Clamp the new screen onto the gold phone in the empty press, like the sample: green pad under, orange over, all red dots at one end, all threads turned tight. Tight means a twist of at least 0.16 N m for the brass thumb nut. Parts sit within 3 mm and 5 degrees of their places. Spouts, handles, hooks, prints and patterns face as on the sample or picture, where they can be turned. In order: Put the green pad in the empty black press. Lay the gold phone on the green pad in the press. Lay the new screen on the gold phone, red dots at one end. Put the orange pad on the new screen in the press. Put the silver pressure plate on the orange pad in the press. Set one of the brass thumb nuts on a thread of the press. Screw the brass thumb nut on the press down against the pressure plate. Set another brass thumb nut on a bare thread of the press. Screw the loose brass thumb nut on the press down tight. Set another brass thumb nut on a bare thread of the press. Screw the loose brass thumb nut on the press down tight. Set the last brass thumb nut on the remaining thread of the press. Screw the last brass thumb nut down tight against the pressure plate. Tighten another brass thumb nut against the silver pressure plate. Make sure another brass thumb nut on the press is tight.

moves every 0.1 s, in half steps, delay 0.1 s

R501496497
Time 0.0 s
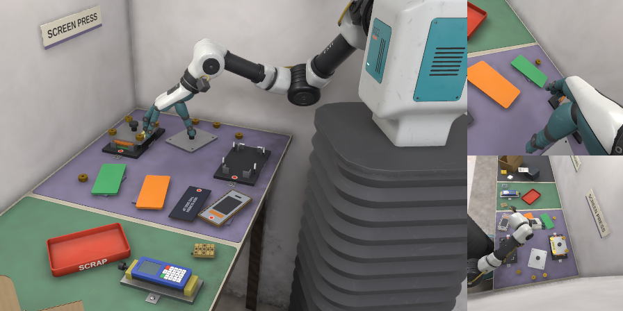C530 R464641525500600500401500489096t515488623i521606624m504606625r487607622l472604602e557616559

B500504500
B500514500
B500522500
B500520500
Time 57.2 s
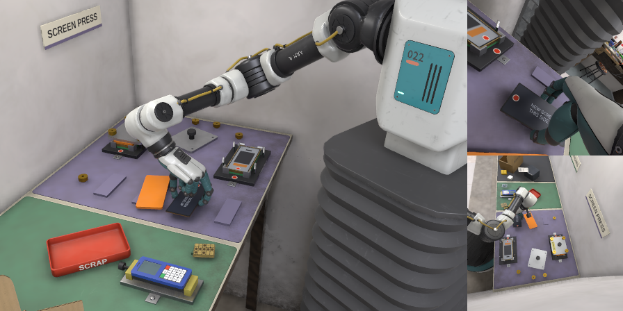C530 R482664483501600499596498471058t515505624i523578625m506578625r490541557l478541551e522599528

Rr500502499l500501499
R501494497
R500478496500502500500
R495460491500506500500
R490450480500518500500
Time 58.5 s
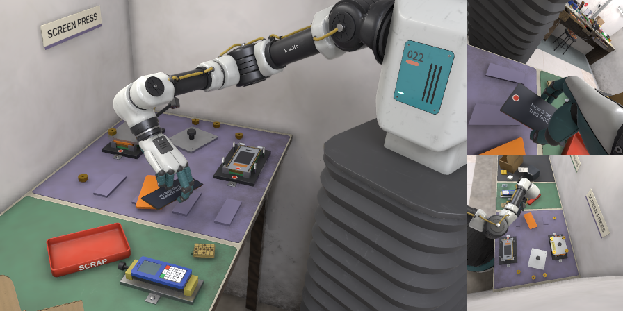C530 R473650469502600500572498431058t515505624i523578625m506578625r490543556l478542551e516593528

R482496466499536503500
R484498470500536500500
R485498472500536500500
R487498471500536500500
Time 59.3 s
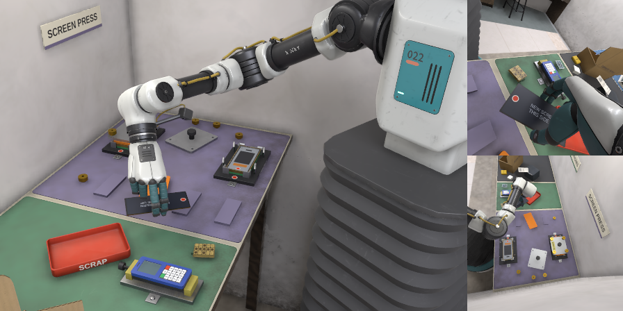C530 R465650456501600500521500402058t514505624i524578626m506578625r490543556l478542551e518594529

R495498482501536502500
R496498484501536502500
R498498488500536500500
R501498488500536500500
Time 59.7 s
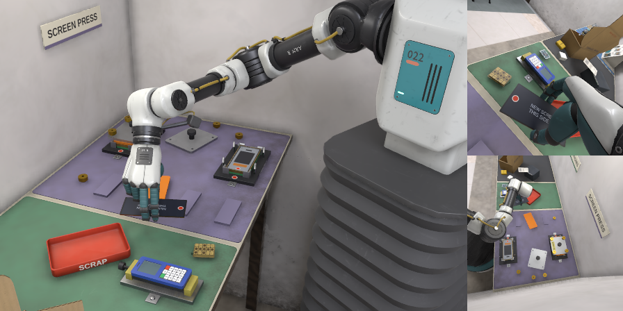C530 R464650453501600500493500400058t514505624i524578626m506578625r490543556l478542551e521594531

R502498490501536502500
R505498493501536502500
R506498495500536500500
R506498495500536500500
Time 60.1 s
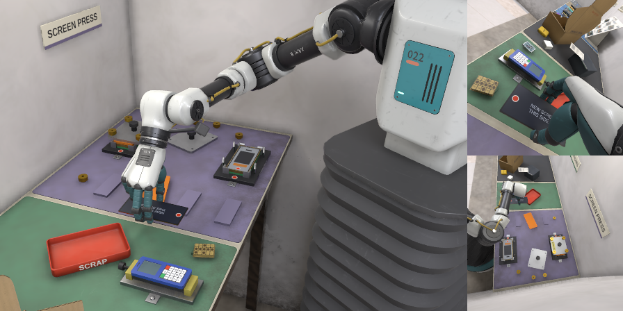C530 R464650451501600500470500405058t514505624i524578626m506578625r490543556l478542551e524595533

R507498496500538500500
R509498500500538500500
R509498500501536502500
R510498502501536502500
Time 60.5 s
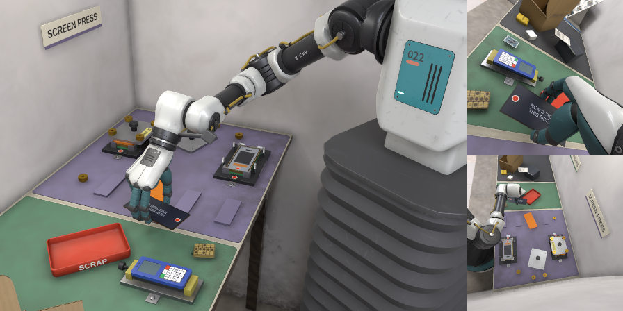C530 R465650451501600500441500419058t514505624i524578626m506578625r490543556l478542551e531601533

R511498503500536500500
R511498503500536500500
R513500502500534500500
R511500503500528500500
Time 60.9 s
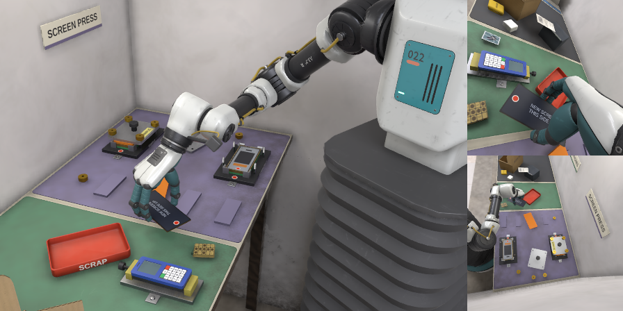C530 R467650452500600499422500438058t514505624i524578626m506578625r490543556l478542551e538609529

R508500503503524501500
R507500501503518501500
R504500498500512500500
R502500499
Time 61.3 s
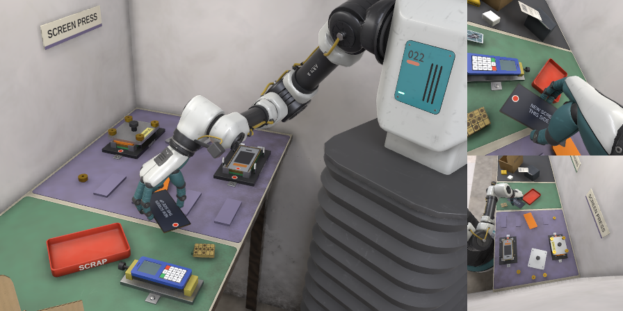C530 R469651453500600500413500452058t514505624i524578626m506578625r490543556l478542551e543615525

hold
R501498497
hold
hold
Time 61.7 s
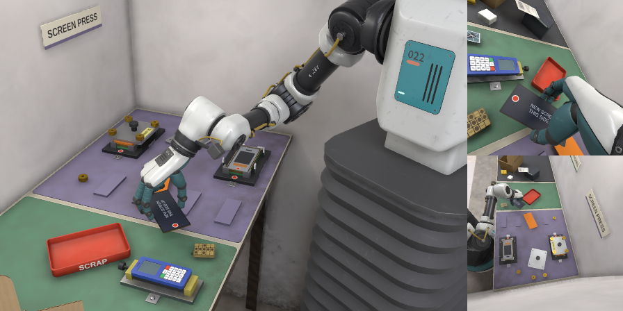C530 R469651453500600500412500453058t514505624i524578626m506578625r490543556l478542551e543615525

B500500494
B500501484
B500502473
B501503462
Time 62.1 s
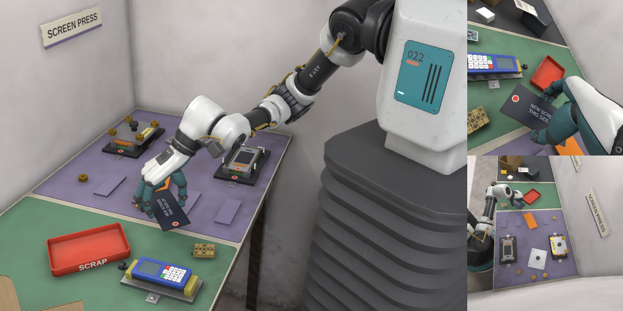C530 R469651456500600500411500454058t514505624i524578626m506578625r490543556l478542551e545615526

B501503452
B501504444
B501504436
B501504430
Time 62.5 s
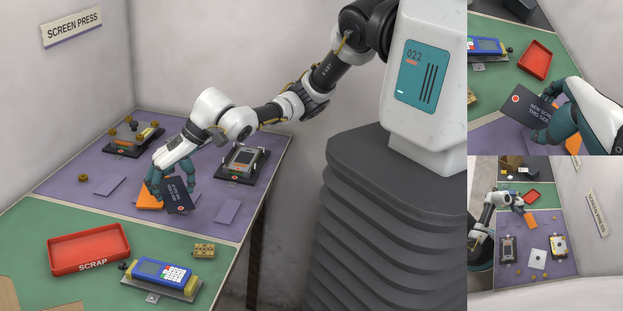C530 R474651475500600500405500470058t514505624i524578626m506578625r490543556l478542551e562615533

B501505427
B501505424
B501505422
B502505423
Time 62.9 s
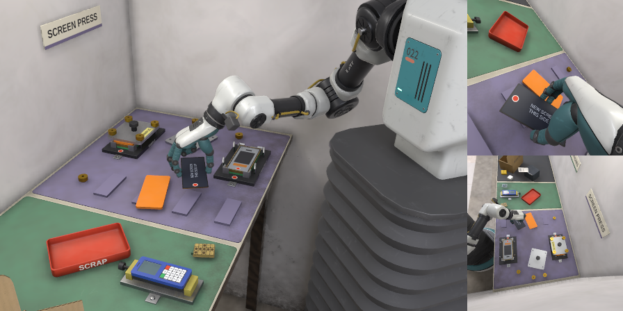C530 R485651501500600500400500492058t514505624i524578626m506578625r490543556l478542551e585615537

B502505426
B501505430
Rt502513500i500495499m499493499 B501504434
B501504441
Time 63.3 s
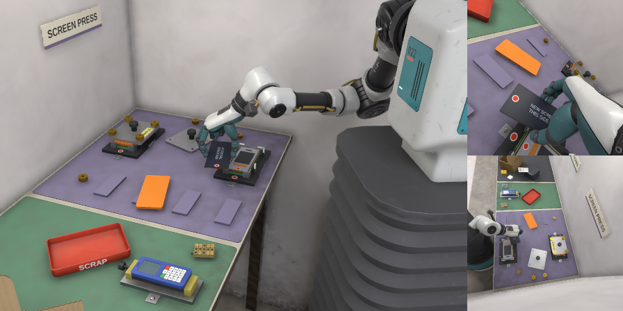C530 R501651522500600499401500514058t514505624i524578626m506578625r490543556l478542551e606615536

B501503450
B500502459
B500502470
B500502481
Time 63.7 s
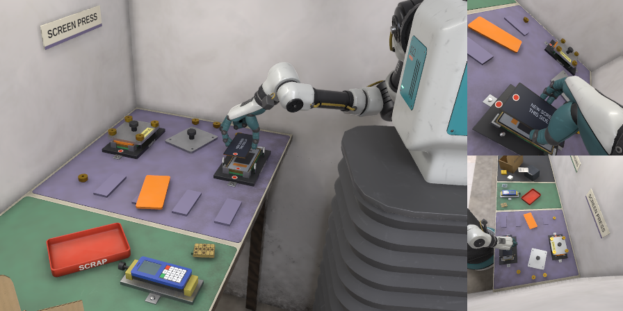C530 R514651535500600500404500528058t516505624i524578626m506577626r490543556l478542551e618615533

Rt499513500 B500501492
hold
hold
hold
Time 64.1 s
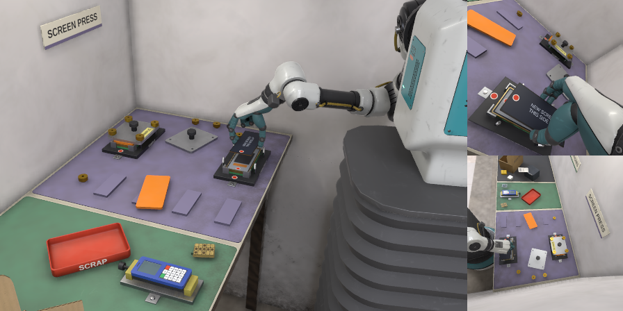C530 R517651536500600500405500531058t515505624i524578626m506578626r490543556l478542551e620615533

hold
R492504493500498500500
R485512488500496500500
R487526489
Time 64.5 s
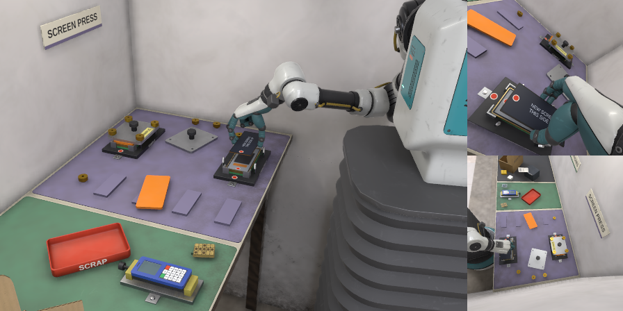C530 R516652536500600499405500530058t514505624i524578626m506578626r490543556l478542551e619616531

R495536494
R498532496502500499500
R499522498
hold
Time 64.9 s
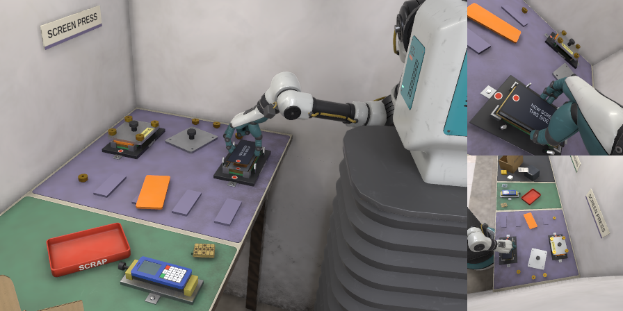C530 R514659535500600500404500529058t514505624i524578626m506578626r490543556l478542551e617622522

hold
R499498498
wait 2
R498500496503500501500
R498502496504498503500
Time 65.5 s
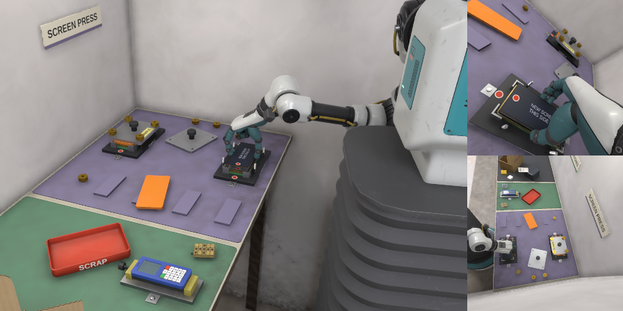C530 R514660535500600500404500529058t514505624i524578626m506578626r490543556l478542551e617623522

R499506498503498501500
R502508499
R499508498
R499508498
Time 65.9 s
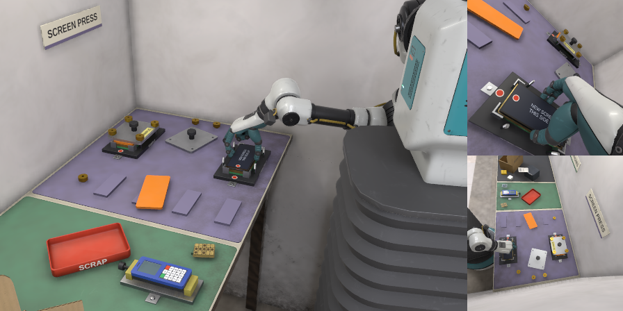C530 R514662535500600502404499528058t514505624i524578626m506578626r490543556l478542551e617624520

R499506498
R499498498
hold
hold
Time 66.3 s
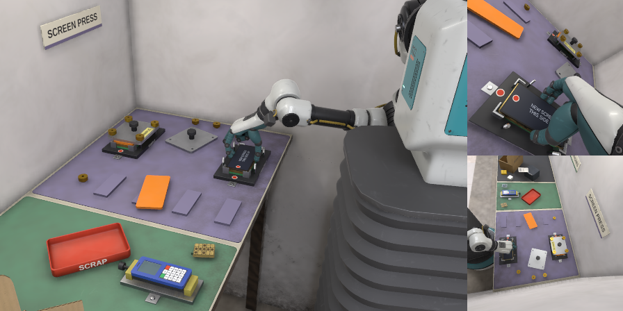C530 R514662535500600502404499528058t514505624i524578625m505577626r490543556l478542551e617624520

R499498498
hold
hold
Rt501508500i500497500m500497499
Rt500501500i500499500m500499500
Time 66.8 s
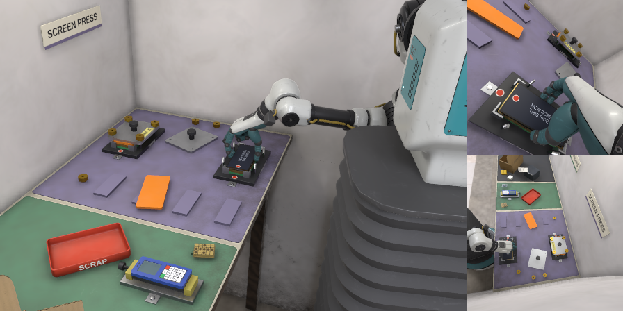C530 R514662535500600502404499528058t514505624i524578625m505578626r490543556l478542551e617624520

Rt500498500i500502500m500502500
Rt500496500i500504500m500504500
Rt500492500i500514500m500514500r500499502l500499501
Rt501488500i500517500m500518500r500498504l500498504
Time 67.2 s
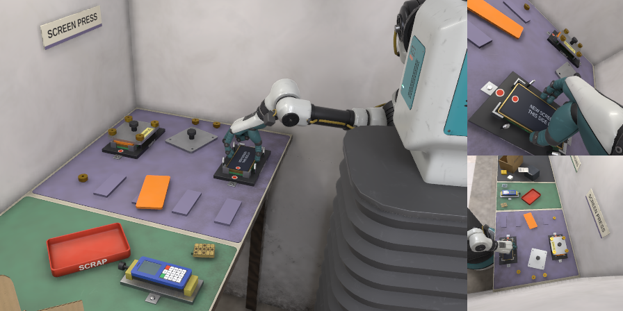C530 R514662535500600502404499528069t514499624i524584626m506583626r490543556l478542551e617624520

Rt501495500m500513500r500499503l501498506
Rt501502500i499505499r500499506l500500504
Rt500505500m501501499l501500502
Rr500499504l500500502
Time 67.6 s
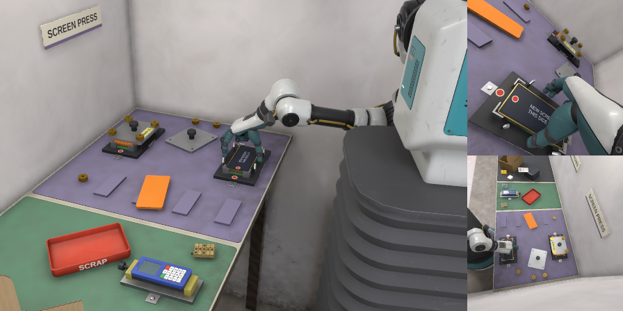C530 R514662535500600502404499528085t515496624i524596625m506596626r490541563l478540556e617624520

hold
Rr500500502l500500502
Rr500500502
R499490498
R498472496l501500501
